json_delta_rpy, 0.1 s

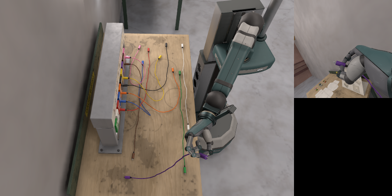R 705 -454 567, 98 -5 -20, 1 -95 30, 2, tips 18 35 106, 18 60 107, 7 45 62. Base. Camera 940 -668 1340, -53 9 -84, 16 99 0

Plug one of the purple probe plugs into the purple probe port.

{"arm": {"position": {"x": -7.3, "y": 13.9, "z": 0.2}, "rotation": {"roll": 0.0, "pitch": 0.0, "yaw": 0.5}, "grip": 0.00}}
